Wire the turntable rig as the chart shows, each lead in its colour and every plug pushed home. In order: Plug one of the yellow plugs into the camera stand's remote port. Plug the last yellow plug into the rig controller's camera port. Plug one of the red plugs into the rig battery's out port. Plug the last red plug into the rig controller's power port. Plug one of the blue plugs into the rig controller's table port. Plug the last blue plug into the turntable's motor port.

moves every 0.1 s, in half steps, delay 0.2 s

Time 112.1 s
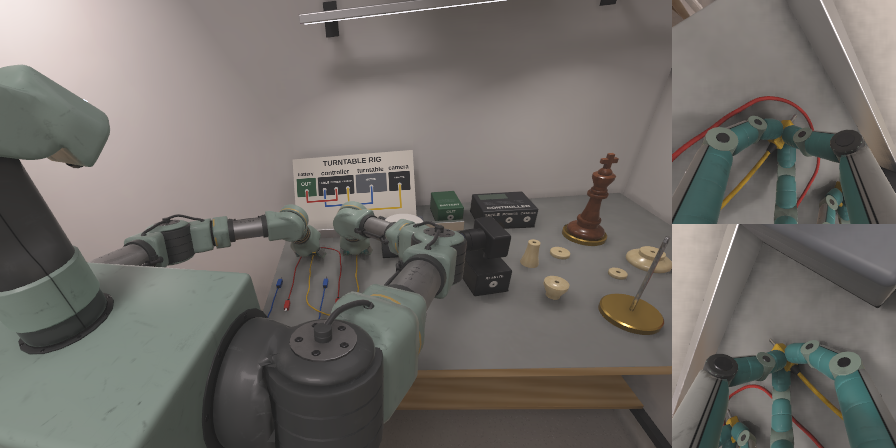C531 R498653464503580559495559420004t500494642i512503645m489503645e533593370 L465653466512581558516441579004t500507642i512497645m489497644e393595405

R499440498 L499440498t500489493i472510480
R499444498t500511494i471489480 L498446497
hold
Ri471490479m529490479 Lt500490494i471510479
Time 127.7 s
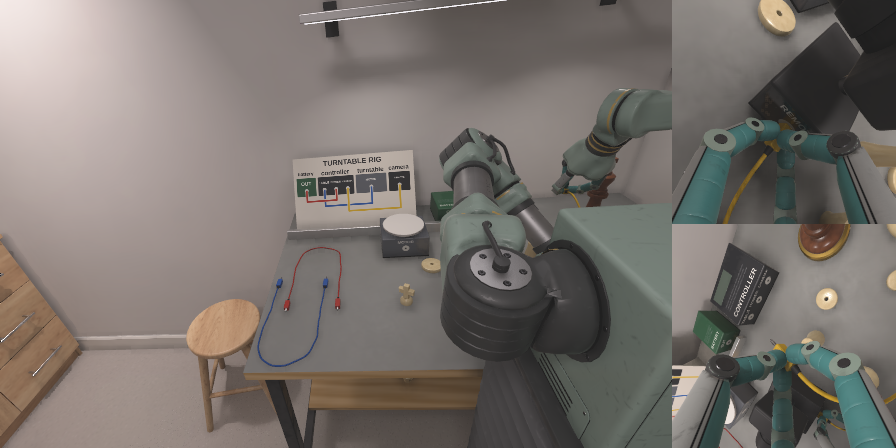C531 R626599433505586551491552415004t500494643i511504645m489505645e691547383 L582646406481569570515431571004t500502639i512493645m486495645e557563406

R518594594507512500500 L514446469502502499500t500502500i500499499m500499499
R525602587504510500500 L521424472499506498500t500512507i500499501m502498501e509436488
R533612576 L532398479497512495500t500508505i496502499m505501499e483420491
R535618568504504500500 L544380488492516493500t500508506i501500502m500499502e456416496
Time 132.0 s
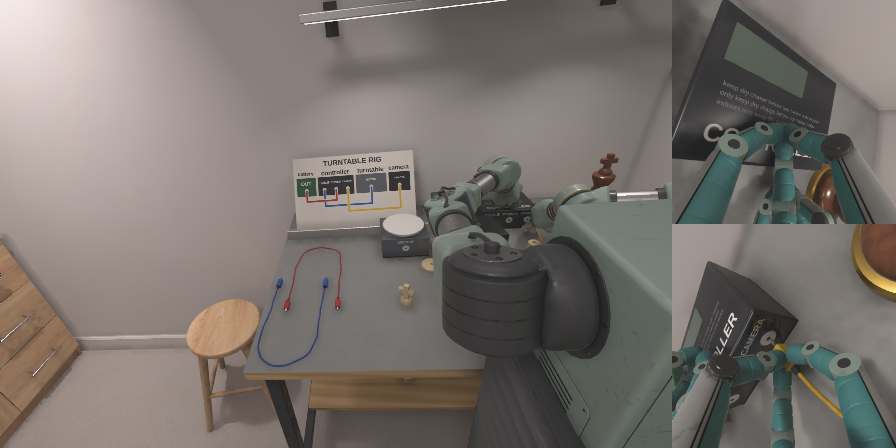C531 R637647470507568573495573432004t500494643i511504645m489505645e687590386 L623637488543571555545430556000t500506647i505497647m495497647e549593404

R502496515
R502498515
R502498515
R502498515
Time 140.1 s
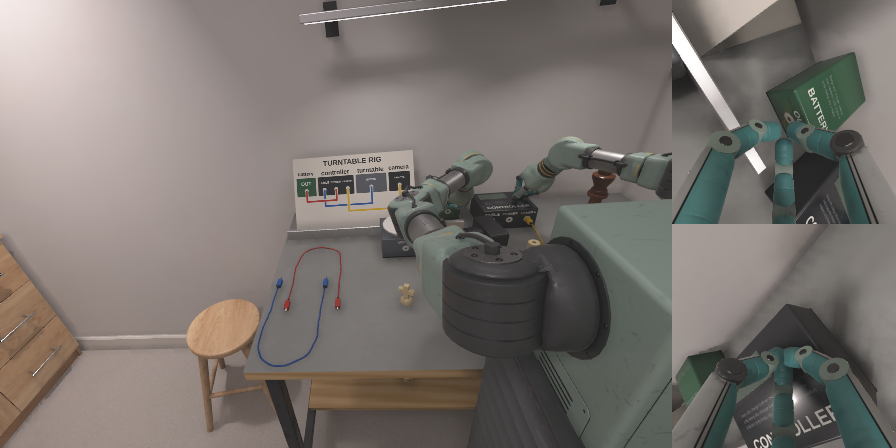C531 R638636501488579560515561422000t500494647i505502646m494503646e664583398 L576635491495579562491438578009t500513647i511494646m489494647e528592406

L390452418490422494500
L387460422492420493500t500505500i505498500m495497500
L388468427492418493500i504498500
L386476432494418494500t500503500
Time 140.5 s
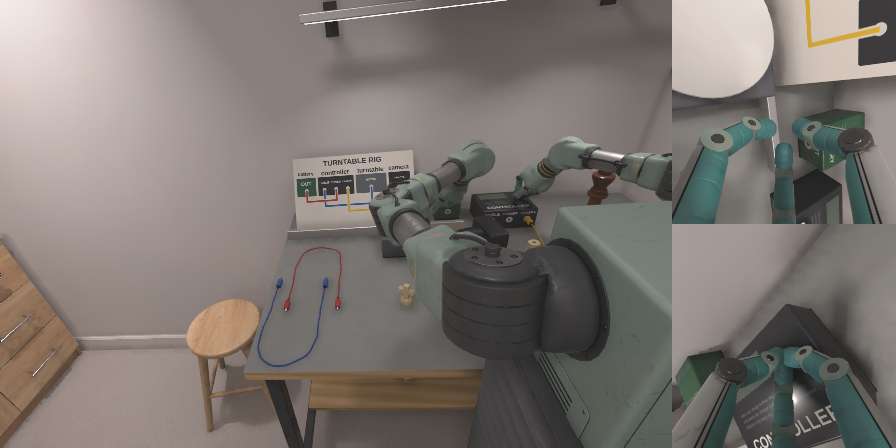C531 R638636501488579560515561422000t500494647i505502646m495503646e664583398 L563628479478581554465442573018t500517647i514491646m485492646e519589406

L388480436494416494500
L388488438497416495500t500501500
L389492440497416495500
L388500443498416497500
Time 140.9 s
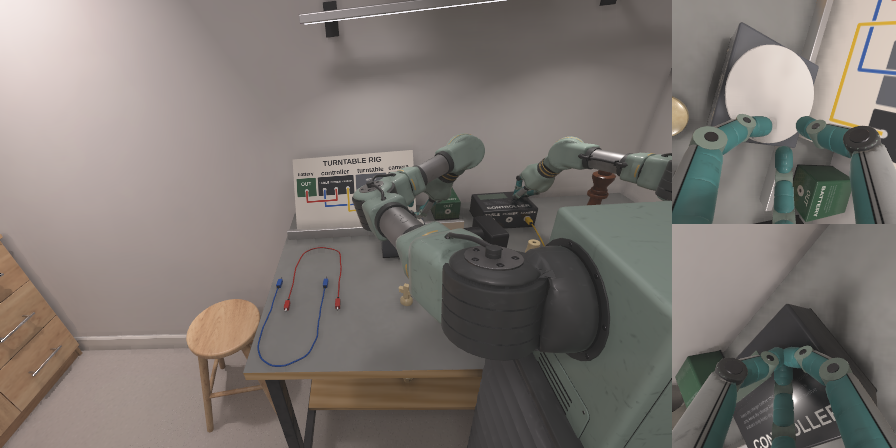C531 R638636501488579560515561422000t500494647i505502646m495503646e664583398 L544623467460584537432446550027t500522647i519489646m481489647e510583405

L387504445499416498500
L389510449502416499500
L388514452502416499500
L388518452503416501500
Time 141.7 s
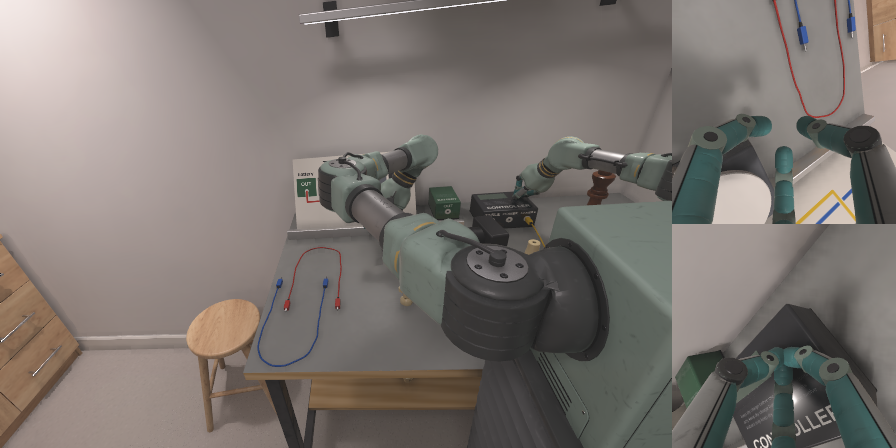C531 R638636501488579560515561422000t500494647i505502646m495503646e664583398 L510625449448585496417448479028t500522647i519489646m481489647e493568400

L383526450500418507500
L379530448498418508500
L376530447498418508500e461518477
L373534445495420507500e463526476
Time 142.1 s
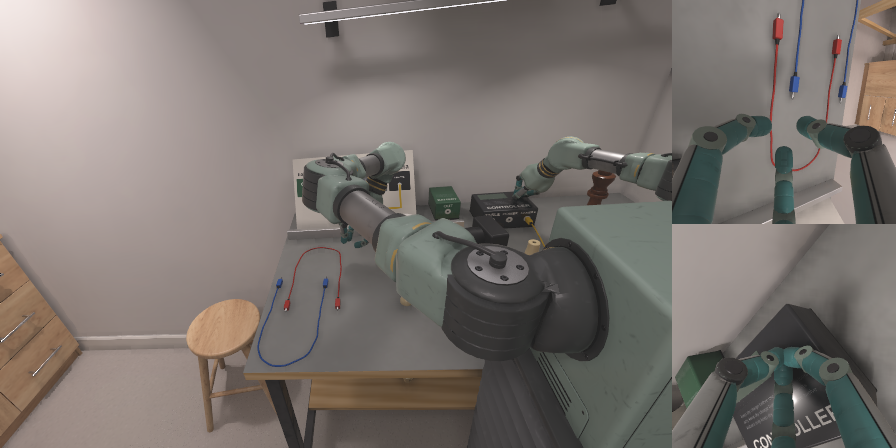C531 R638636501488579560515561422000t500494647i505502646m495503646e664583398 L495629442452585477431447450028t500522647i519489646m481489647e485566396

L371536441495422507500e463536473
L371538438495426507500e468534477
L376540438497432506500e470540476
L387540441499440505500
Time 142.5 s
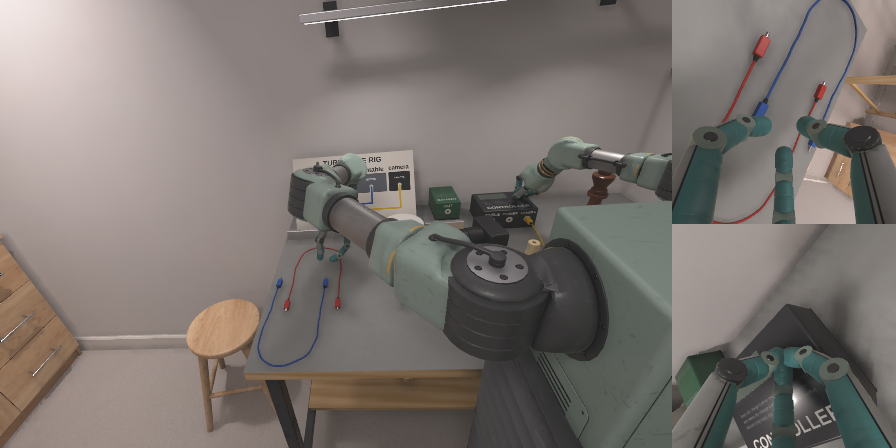C531 R638636501488579560515561422000t500494647i505502646m495503646e664583398 L476634434463582457460444427028t500522647i519489646m481489647e479569392

L403538445499450505500
L429534453499462503500
L450530462499474503500
L471522475501484502500
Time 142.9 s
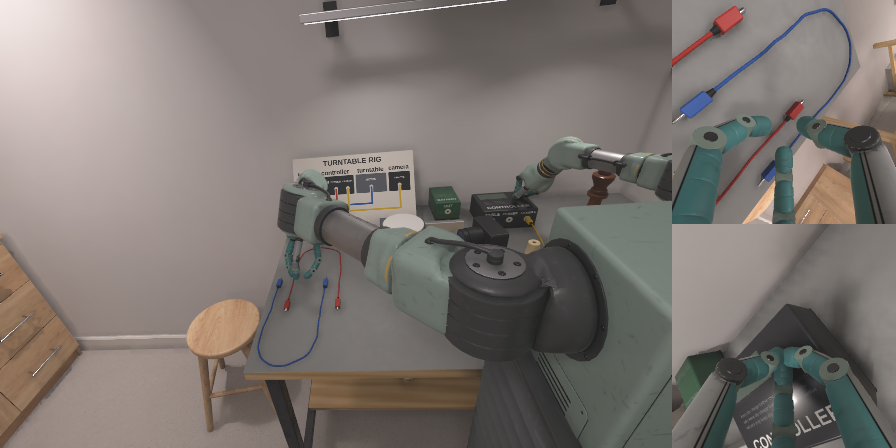C531 R638636501489579560515561422000t500494647i505502646m495503646e664583398 L458640424478581445490442419028t500522647i519489646m481489647e474574388

hold
hold
hold
hold
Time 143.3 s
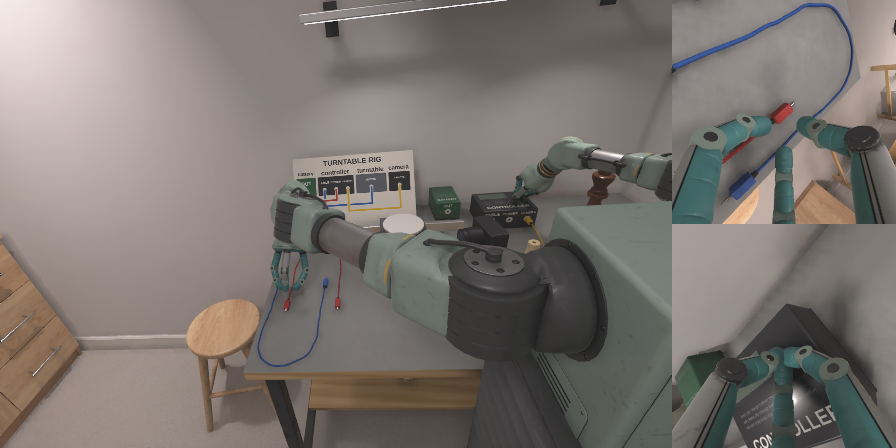C531 R638636501489579560515561422000t500494647i505502646m495503646e664583398 L449645419486580442503442419028t500522647i519489646m481489647e472578386

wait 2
L505496497
hold
L506496499
hold
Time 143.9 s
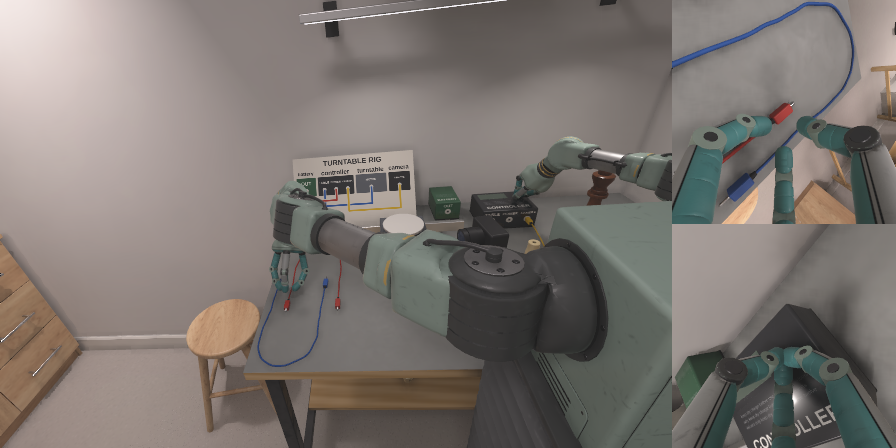C531 R638636501489579560515561422000t500494647i505502646m495503646e664583398 L449645418486580442503442419028t500522647i519489646m481489647e472578386

hold
hold
L501510490498500501500
L501522481
L498536473
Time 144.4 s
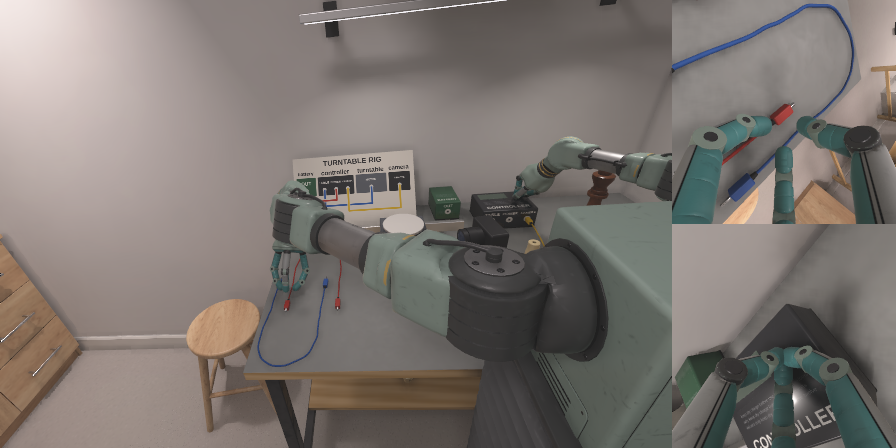C531 R638636501489579560515561422000t500494647i505502646m495503646e664583398 L450645418486580442503442419028t500522647i519489646m481489647e472578386

L497538471
L498536473
L499528478
hold
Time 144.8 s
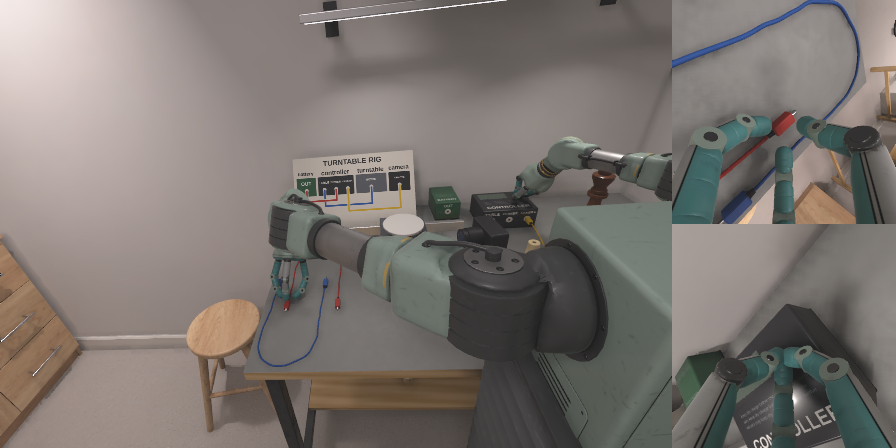C531 R638636501489579560515561422000t500494647i505502646m495503646e664583398 L449651415486580442504441419028t500522647i519489646m481489647e470579384

hold
L501504495
Lt500496500i499499502m504502500
Lt500488500i492503502m510506500
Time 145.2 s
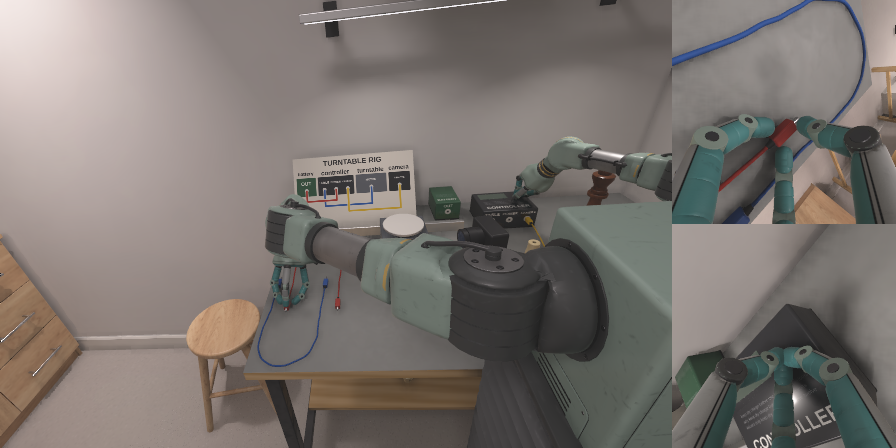C531 R638636501488579560515561422000t500494647i505502646m495503646e664583398 L449653413486580442503442419026t500522647i517491645m481489647e468581382

Li492503502
Lt500494497i494502497m508505496
Lt500490493i486506490m517509489
Lt500483488i476511482m526513480
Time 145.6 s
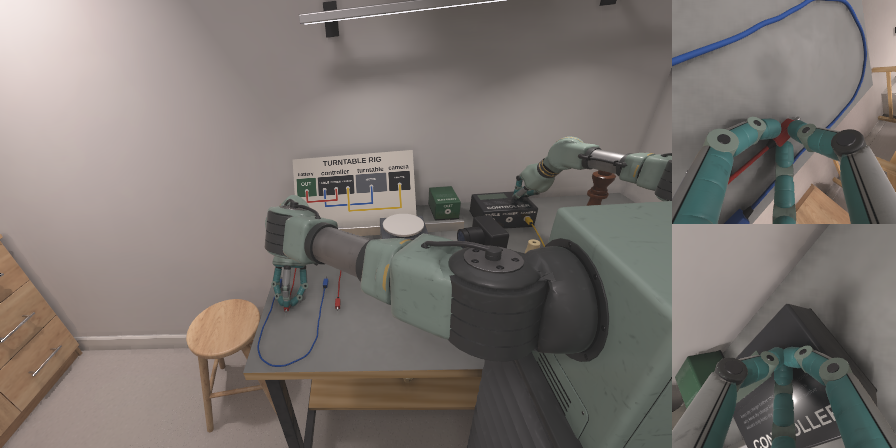C531 R638636501489579560515561422000t500494647i505502646m495503646e664583398 L449653413486580442503442419011t500512647i512495647m487493648e468581382

L502496499t500482489i474512481m526513480
L502488499t500484491i475510482m526511482
L503478501t500487492i474510482
L503458501t500489494m526510482
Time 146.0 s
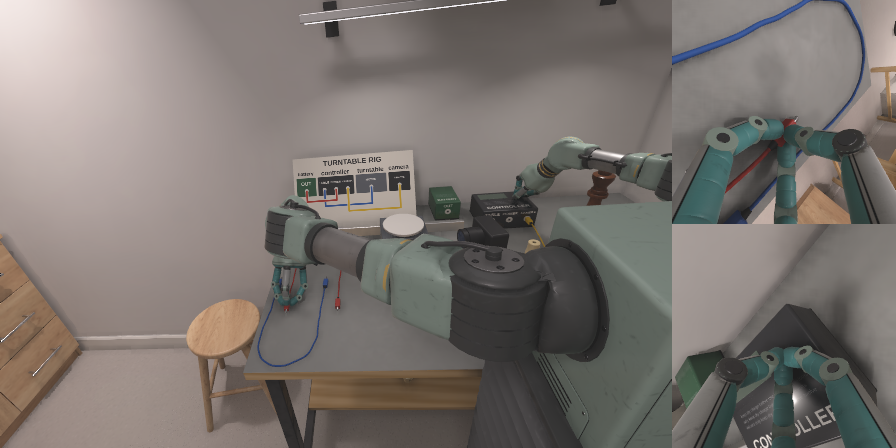C531 R638636501488579560515561422000t500494647i505502646m495503646e664583398 L449653412486580441503441419005t500508643i512497644m489497645e468581382

L502442499i473510481m527510481
L502446499
Lt500493496i473508481m528508481
Lt500494496
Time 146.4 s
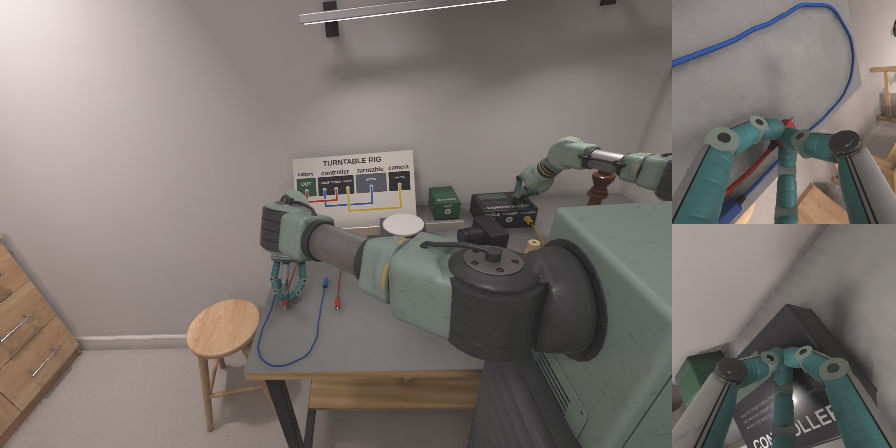C531 R638636501489579560515561422000t500494647i505502646m495503646e664583398 L449649413486580442504441419002t500504641i511498644m489497645e467578381

Li472508481m528507481
Lt500494497i472508480m529507480
hold
L503494501500502500500t500495498i471507480
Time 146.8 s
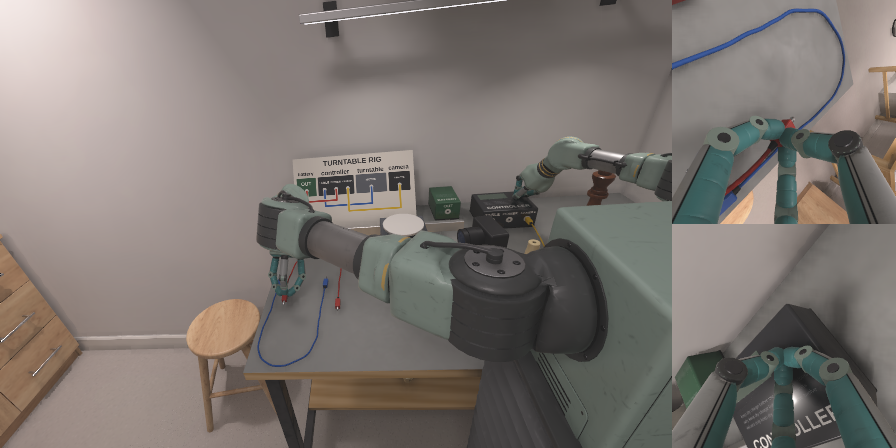C531 R638636501489579560515561422000t500494647i505502646m495503646e664583398 L449645413486580442504442419002t500504641i511498644m489497645e466576380

L503476505501512502500t500495497i471507479
L505452513503526501500t500496497m530507479
L508424530505542501500i470507478
L513400546509558499500t500496498i470507479
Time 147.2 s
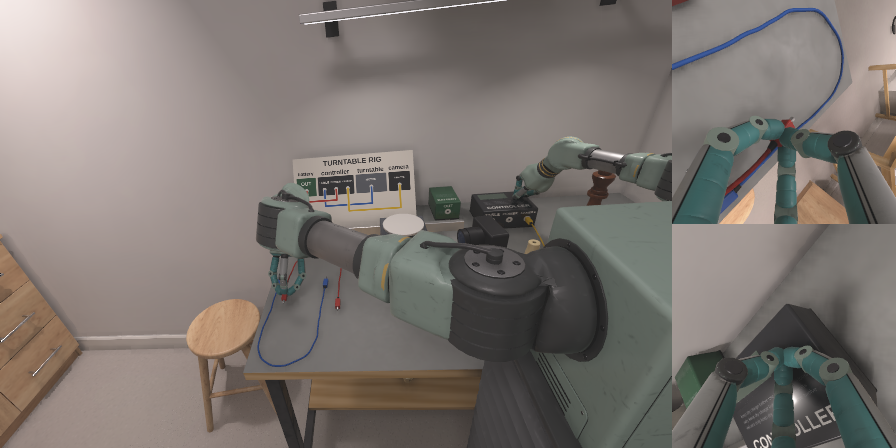C531 R638636501489579560515561422000t500494647i505502646m495503646e664583398 L449644413484580442501442419002t500504641i511498644m489497645e466575380

L523386563509568499500t500497499i471506480
L533380573509574499500m530506479
L549384580506578499500i470506479m531506479
L563388584506580499500m531506478e530442524
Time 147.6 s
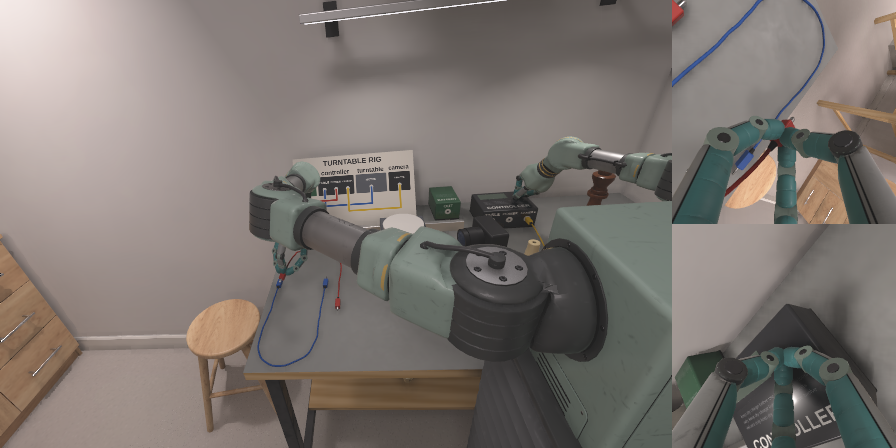C531 R638636501489579560515561422000t500494647i505502646m495503646e664583398 L450630420469582453478445419002t500504641i511498644m489497645e464568379

L577400585503580498500t500498499m531506479
L588408583502580499500i470505479m530505479
L602422579500580500500t500499499
L610432577498580501500t500499500e550468538
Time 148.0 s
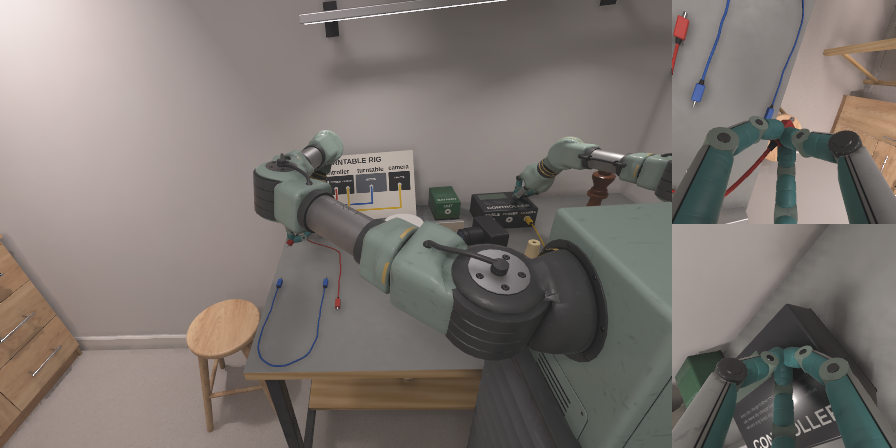C531 R638636501489579560515561422000t500494647i505502646m495503646e664583398 L457615432455584469449448431002t500504641i511498644m489497645e467559382

L617444573498580504500
L621452568498582504500
L626462565497582506500t501500500m531505479
L630470563497582506500
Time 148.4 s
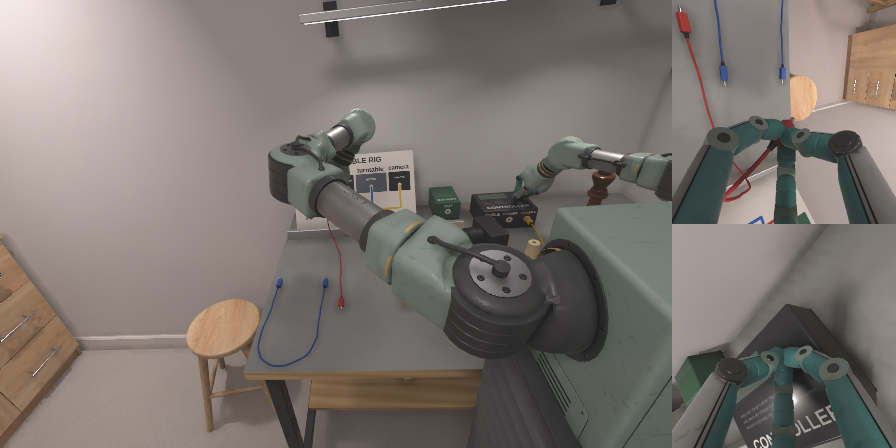C531 R638636501489579560515561422000t500494647i505502646m495503646e664583398 L475603446446584492424447462002t500504642i511498644m489496645e474554387

L632478564497578506500i469504479m531504479
L636484562497574506500t500501501
L639492560499566505500
L640498557499560505500
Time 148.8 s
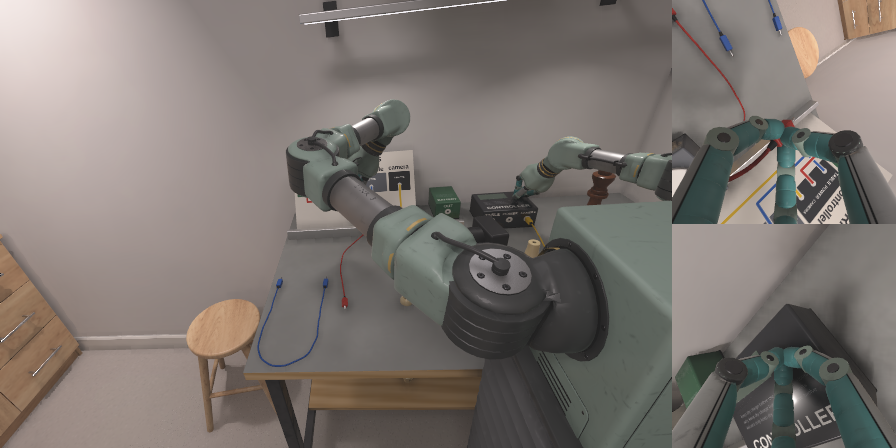C531 R638636501489579560515561422000t500494647i505502646m495503646e664583398 L494599457444582514417444498002t500505642i511498644m489496645e482554393

L641506555500552504500i469504478e587542549
L641514555500546504500t501501501e591542544
L640522553500542504500i468503478e600546544
L639528551500540504500t501502501e605548541
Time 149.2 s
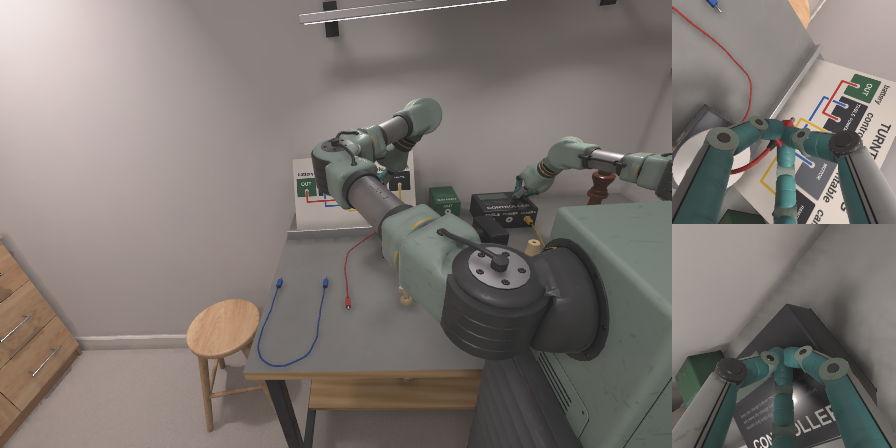C531 R638636501488579560515561422000t500494647i505502646m495503646e664583398 L512599465448581529421442522003t500505642i511498644m489496645e492558400

L639536548499540503500t501501501
L637542548499542503500t501501501
L635552544500546504500
L629560543502550503500t501500500e587570514
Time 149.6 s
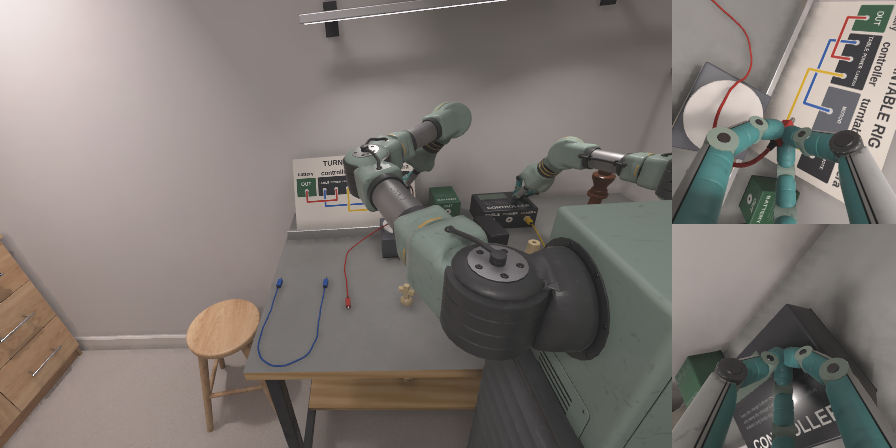C531 R638636501488579560515561422000t500494647i505502646m495503646e664583398 L533603474454580539429440538003t500506643i511498644m489496645e507564406

L624570541503556505500t501500500e574570508
L618580540503560505500t501500500m531505479
L612590537503566505500
L605598536505570504500
